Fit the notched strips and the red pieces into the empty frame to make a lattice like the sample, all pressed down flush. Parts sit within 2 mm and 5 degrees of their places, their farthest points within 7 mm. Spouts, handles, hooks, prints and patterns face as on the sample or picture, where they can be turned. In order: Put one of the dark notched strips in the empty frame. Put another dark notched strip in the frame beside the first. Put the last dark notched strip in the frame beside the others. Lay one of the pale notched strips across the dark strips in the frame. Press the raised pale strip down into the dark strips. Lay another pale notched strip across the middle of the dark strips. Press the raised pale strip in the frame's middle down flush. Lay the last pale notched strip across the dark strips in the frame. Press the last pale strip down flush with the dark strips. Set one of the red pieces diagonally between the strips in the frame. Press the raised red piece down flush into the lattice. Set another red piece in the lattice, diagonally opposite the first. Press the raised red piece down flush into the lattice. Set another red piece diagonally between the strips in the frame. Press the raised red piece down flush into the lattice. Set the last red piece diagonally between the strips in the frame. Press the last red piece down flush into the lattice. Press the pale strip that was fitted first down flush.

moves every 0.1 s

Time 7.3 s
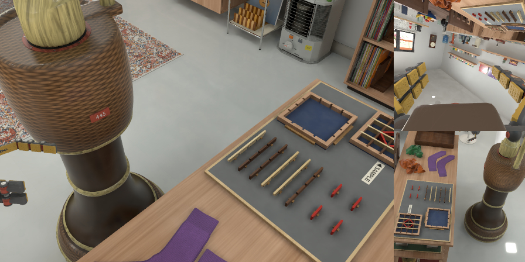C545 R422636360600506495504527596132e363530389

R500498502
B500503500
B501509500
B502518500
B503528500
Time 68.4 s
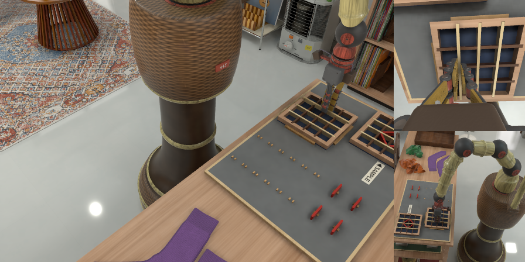C545 R603701477501600501428502431005e573531490

hold
hold
R498499500500500500500
hold
hold
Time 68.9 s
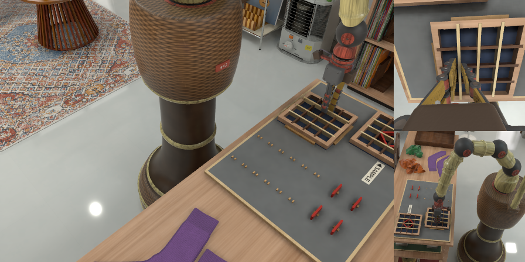C545 R603700477501600502428501431013e573531490

R498495500
R498491500500496500486
R499491500500478499500
R499495500499459499500
R499498500499450499500
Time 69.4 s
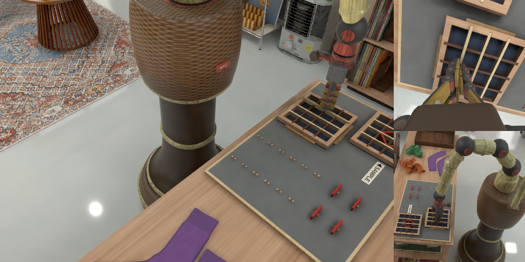C545 R603698477501600501462502407000e572529491

R500499501499452500500
R502500501499470501500
R504502500498489501500
R503504500
R499505501500500500500
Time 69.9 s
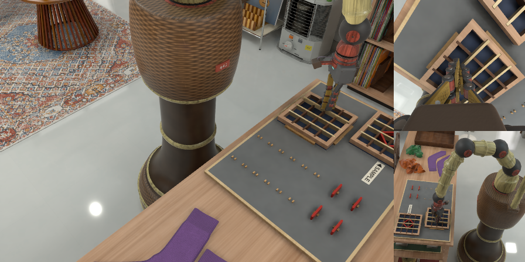C545 R605699477499600500499500400000e573530492

R498506501
R498508501
R499506501
R498506501500501500500
R498507501
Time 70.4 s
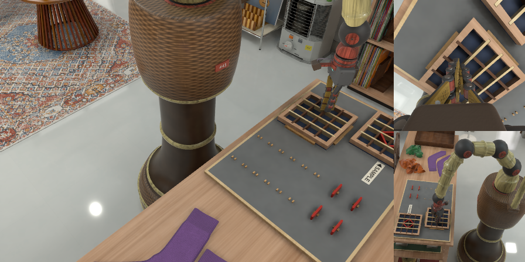C545 R604701477499600500498500400000e574532491

R497508502500500500500
hold
hold
R498500501
R499491498500500500516
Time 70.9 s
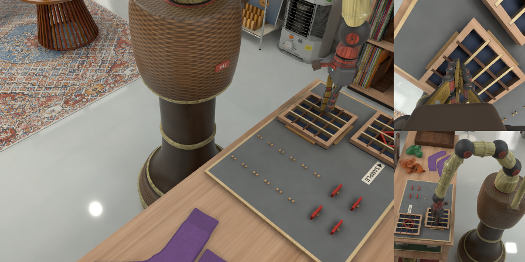C545 R604701477498600500499500400000e574532491

R497482485500498500500
R494476470500496500500
R490483456500492500500
R490493448500487500500
R491498446500484500500
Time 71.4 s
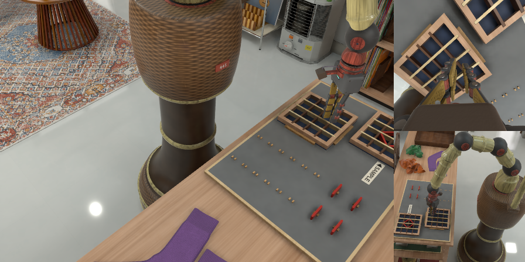C545 R601694456499600501514501401018e567528482

R492498447500483500500
R492498449499482500500
R491498451499482500500
R491498451499482500500
R491498450499481500500
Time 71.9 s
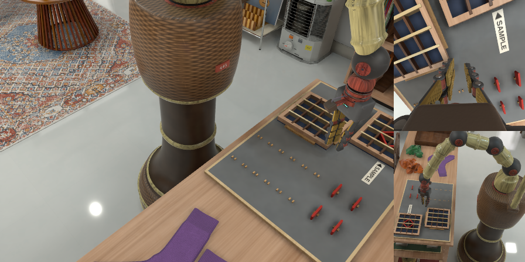C545 R597694428499600501546501411022e559533467

R491498448499482500500
R491498447499483500500
R491499448499485500500
R491502453499488500500
R494506467499493500500
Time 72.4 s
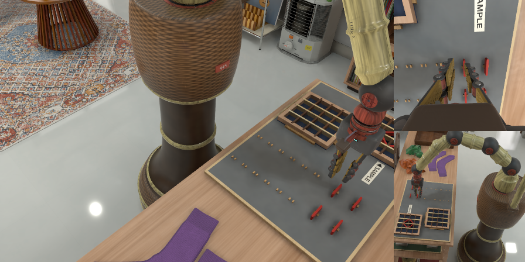C545 R593695403499600501568501427022e553542453

R496508482
R498505493
hold
hold
hold
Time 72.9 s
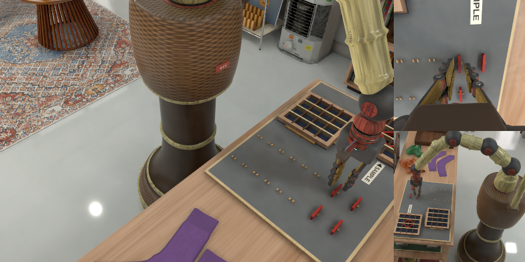C545 R592697398499600500569501428022e552545451

R499505501
R500512501500500500494
R500514501
R499510500
R498505501
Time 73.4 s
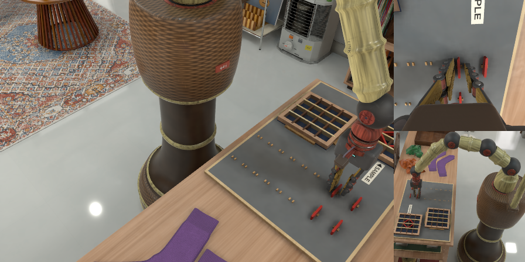C545 R593703398498600500569501428021e553550450

hold
hold
R499498500500500499484
R499498500
R499498500500500500500
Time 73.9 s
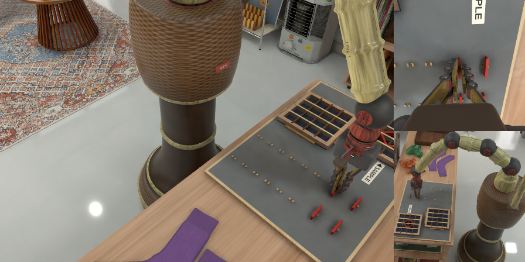C545 R593704398499600500569501428006e553550450

hold
hold
hold
hold
hold
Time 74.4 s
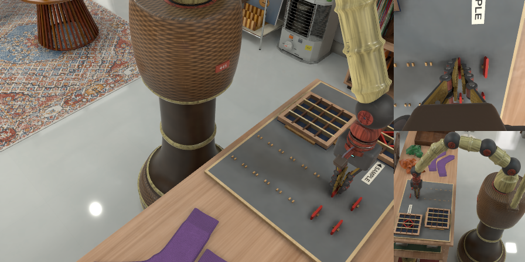C545 R593704398499600500569501428005e553550450

hold
hold
R499491501
R498483503500499500500
R498475515500497500500
R497474529500494500500
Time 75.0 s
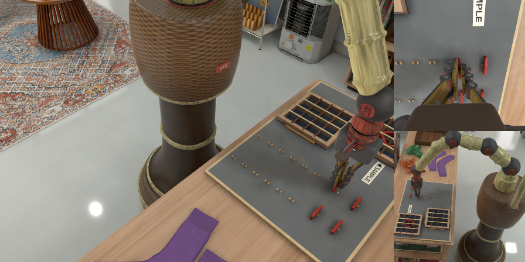C545 R592698401499600500571501429005e552544452

R496481542500490500500
R496492550501486500500
R496498550501484500500
R496499547501483500500
R496499545501482500500
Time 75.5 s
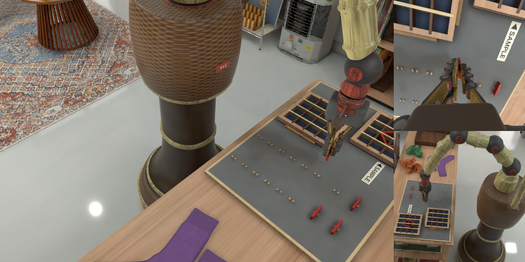C545 R591693426499600499587500450005e555532464

R496499544501482500500
R495499544501483500500
R495499545501483500500
R496498547501483500500
R496499549500483500500
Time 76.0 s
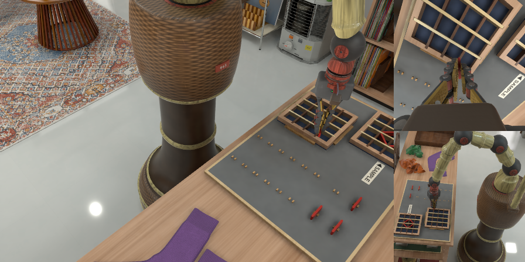C545 R590693448499600500597501478005e559526475

R495501549500486500500
R495504545501489500500
R497507530501493499500
R497509516
R498506506
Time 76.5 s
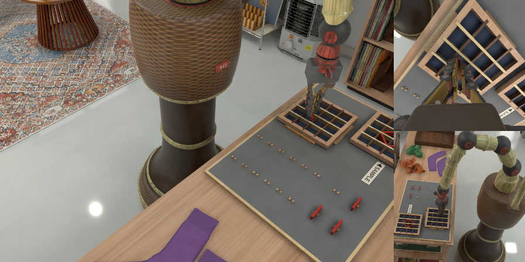C545 R588697470500600500600500499005e564526485

hold
hold
hold
hold
hold
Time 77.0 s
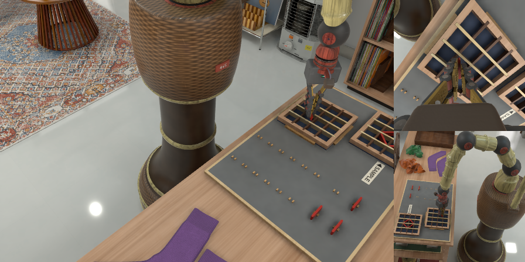C545 R588697470500600500600500498005e564526485

R499500501501500501500
R498501502
R498503501
R499503500
R499503500
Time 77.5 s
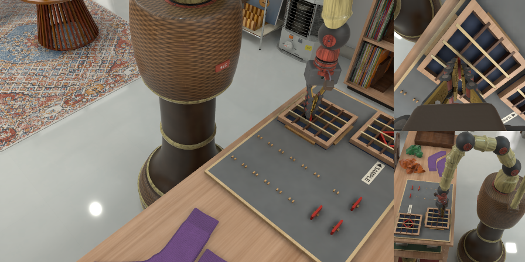C545 R588699471499600501600501498005e565528485

R498502501
R498501501
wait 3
R498499501
R498499500500500500510
R499498500500500500508
hold
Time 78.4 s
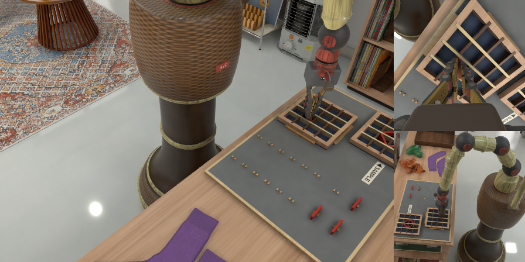C545 R588699470499600501600501498005e565528484

hold
hold
hold
hold
R498493500
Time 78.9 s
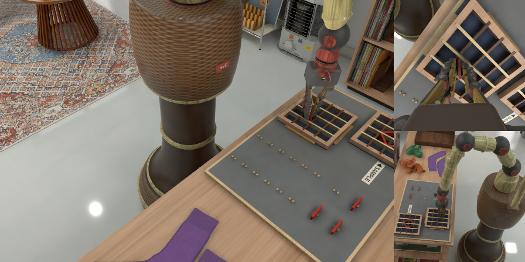C545 R588699470499600501600501498014e565528484

R498488501500504500486
R499490500500522500500
R499496500500541500500
R499499500500550500500
R499499499500548500500
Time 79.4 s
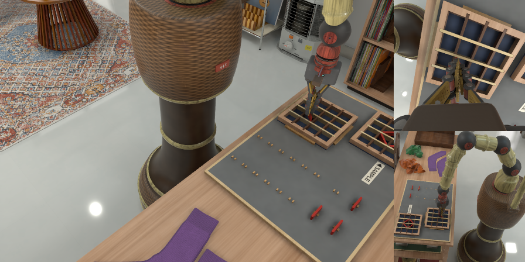C545 R588697471499600501586501449000e564526485

R497500496500531500500
R494502494500511499500
R495504495
R497504498
R498505501
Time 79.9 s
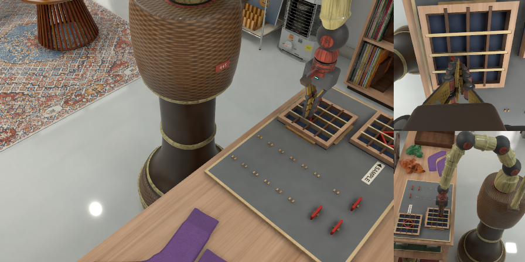C545 R587698468500600501569501428000e563527483

R498506501
R498506501
R498506501
R498505501
R497504501
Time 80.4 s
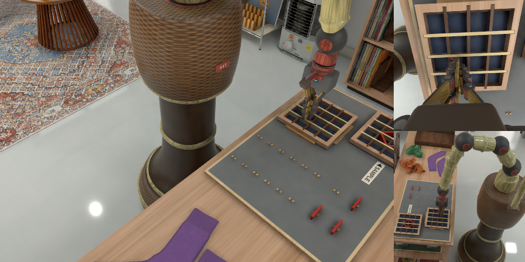C545 R587701469500600501569501428000e564530482

R497504501
R497505501
hold
R497505502
hold
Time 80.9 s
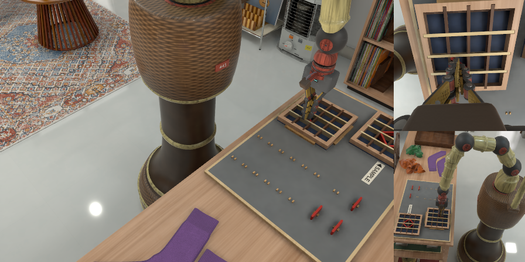C545 R587701469500600501569501428000e565530482

R497505502501500500500
hold
hold
R498498501
R498490498500500500516
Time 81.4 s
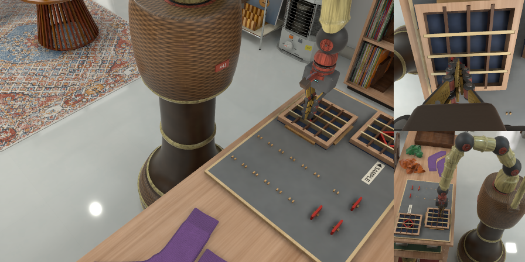C545 R587701469499600501569501428000e564530482

R497482486
R495478472
R492485459
R492493451
R492498448
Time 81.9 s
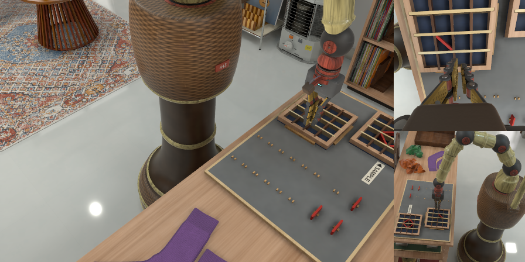C545 R584694452500600501569501428010e557526474

R493498448
R492498449
R491498449
R492498449498499500500
R492498449
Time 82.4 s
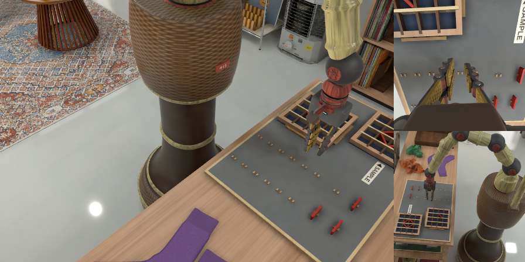C545 R581694424500600502570501428022e549531460

R492498449
R492498449
R492498449
R492498449
R492500451
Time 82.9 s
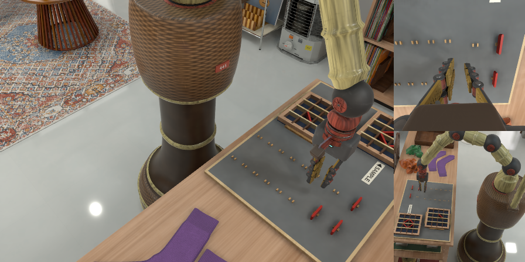C545 R577694395500600501570501428022e542540448

R493503456
R495506470
R497507483
R498504495498500501500
R499500500
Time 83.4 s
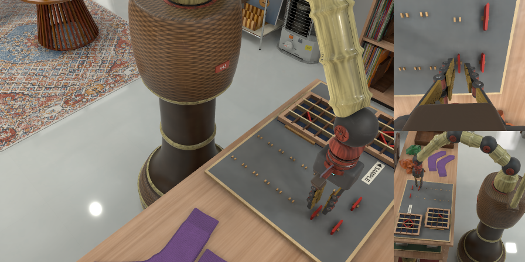C545 R574698380499600501570501429022e540549442

R500498502499500500500
hold
hold
R500505501
R500511501500500500494
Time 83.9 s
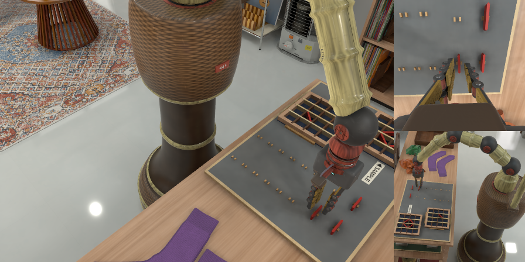C545 R575698380499600500570501428022e540550442

R499513502
R499510501
R499505501
hold
hold
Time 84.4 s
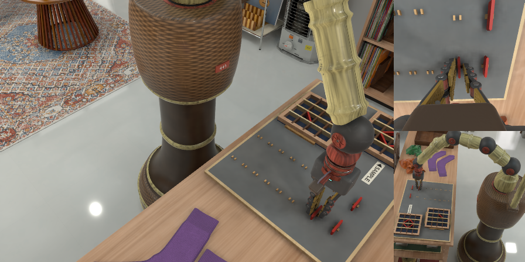C545 R575703381499600500570501428016e541554441

R500498502500500500484
R500499501
hold
hold
hold
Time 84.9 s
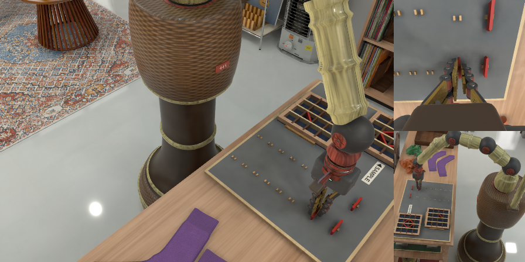C545 R575704381499600500570501428005e541554441

hold
hold
hold
hold
hold
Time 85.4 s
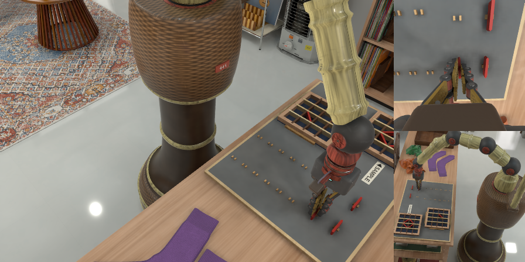C545 R575704381499600500570501428005e541554441

R499490502
R500481504
R505474517500498499500
R509474532500496500500
R513482544500493500500
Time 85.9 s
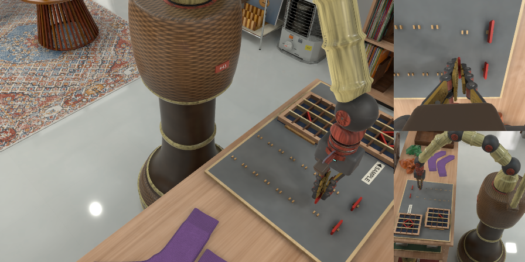C545 R577694390499600499573500431005e542543446

R516492551501490500500
R516500554501487500500
R516499552501485500500
R515499552501484500500
R515498552501484500500
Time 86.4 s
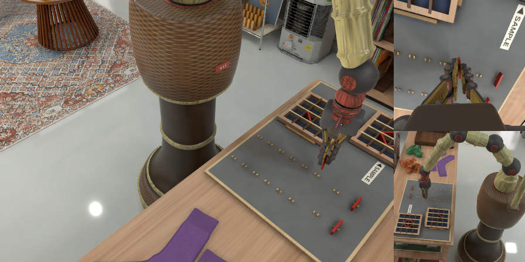C545 R587693418499600500588501453005e550534459

R515498553501483500500
R515499553501483499500
R515499552501484499500
R515499552501485500500
R515498551501485500500
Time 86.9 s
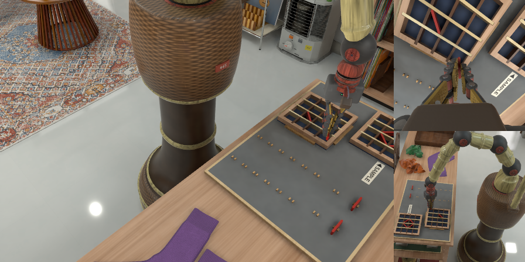C545 R596693447499600500598501482005e559529474

R515499551501486499500
R514501550501489499500
R513503546501492499500
R508507532501495500500
R504510517
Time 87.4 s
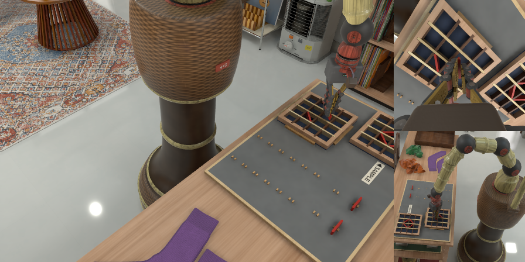C545 R603696469499600500600501498005e568528488

R501506506
hold
R498498500
hold
hold
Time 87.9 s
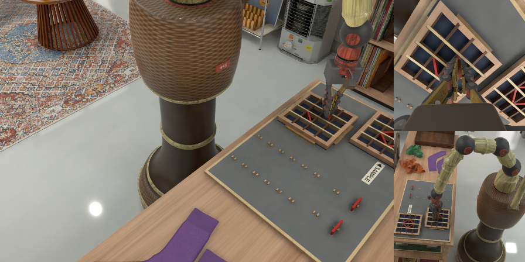C545 R603697470499600501600501498005e569530488

R499500500
R499501500501500500500
R498503500
R498503500
R498503501
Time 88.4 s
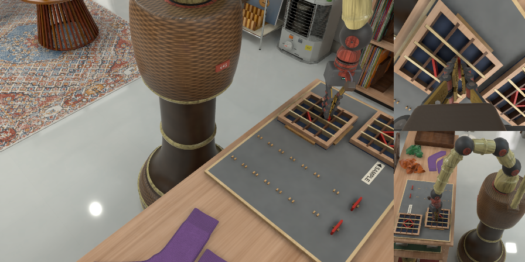C545 R603699470499600502600501498005e569531488

R498503501
hold
hold
hold
hold
R498499501
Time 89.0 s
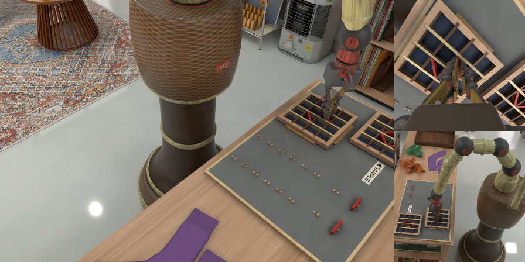C545 R603700470499600501600501498005e570532488

R498499501500500500510e507502499
R498499501500500500508e507502499
Re504503499
hold
hold
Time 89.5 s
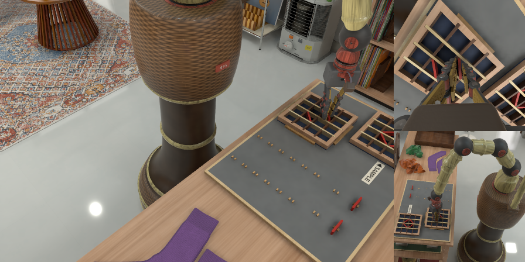C545 R603700470499600501600501498014e570532487

hold
R499497499
R499492500
R499488500500504500486
R499490500499522500500
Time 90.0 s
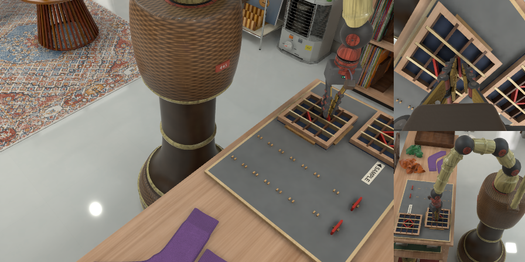C545 R603698470499600501600501496011e569530488

R499496500500541501500
R499499501500550501500
R498499499500548500500
R496500496500530499500
R494502494500511499500
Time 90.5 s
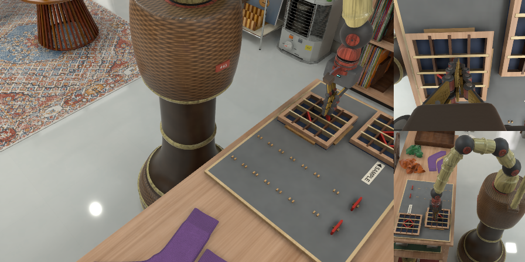C545 R602697469499600501570501429000e569530487

R495503496
R498504499
R499504500
R499505501
R499506500
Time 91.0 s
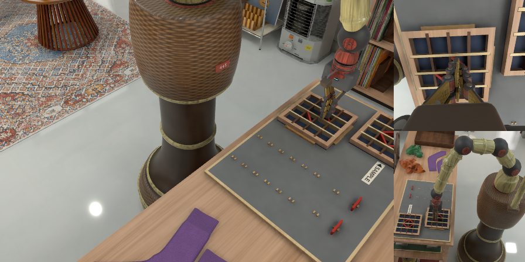C545 R601700468500600501569501428000e569532486

R499506500
R498504501
R498503501
R498505501
R497506501
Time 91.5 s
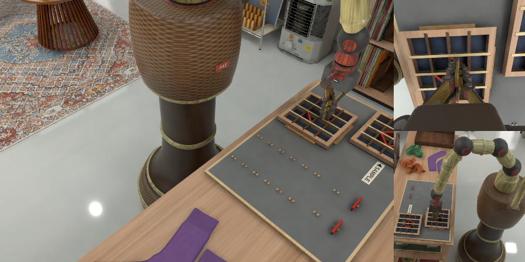C545 R601701468499600501569501428000e570533486

hold
hold
R498498501
R500490498501500500516
R500481484
R500477469
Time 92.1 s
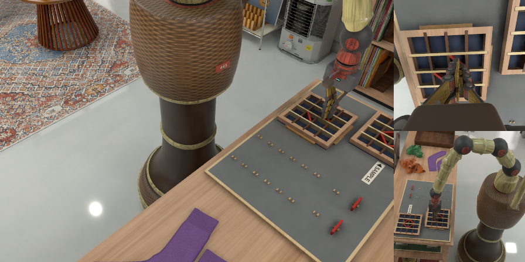C545 R602698466499600501569502428000e568530485

R498484457
R499494449499500500500
R500499445
R501499446
R500497447
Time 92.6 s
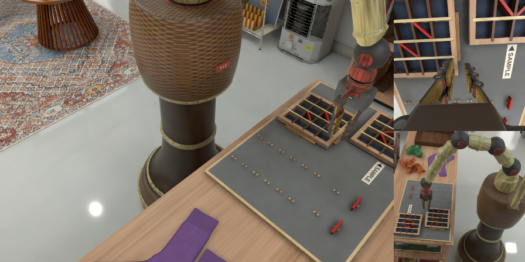C545 R602694439499600502569502428022e562533471

R499497447499499500500
R499498446
R500498447
R500498447
R500498447498500500500
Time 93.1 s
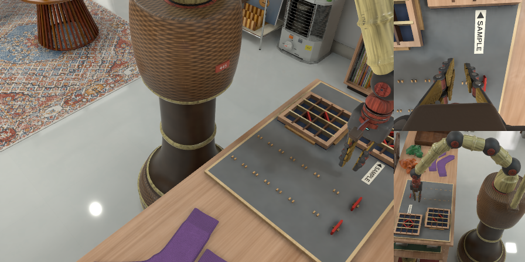C545 R603694409499600502570502428022e557543458

R500500449
R500502453
R499506467
R499507481
R499504494
